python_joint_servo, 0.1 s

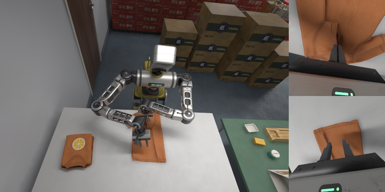R joints 76 37 -74 107 70 -80 70, 485 -79 912, 31 25 -92, -1 -96 -26, 34. L joints 82 -1 -95 111 83 -94 112, 250 -57 846, -1 10 -100, -1 -100 -10, 3. Torso joints 353. Base. Camera 838 -180 1892, -62 9 -78, 2 99 10
right.servo_j([1.329, 0.642, -1.284, 1.864, 1.226, -1.398, 1.227])
right.gripper.move(0.034)
left.servo_j([1.432, -0.021, -1.652, 1.938, 1.456, -1.637, 1.963])
left.gripper.move(0.003)
torso.move(0.353)
base.move(0.000, 0.000, 0.000)

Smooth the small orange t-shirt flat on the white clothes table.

left.servo_j([1.421, -0.062, -1.676, 1.893, 1.440, -1.637, 1.962])
left.gripper.move(0.000)
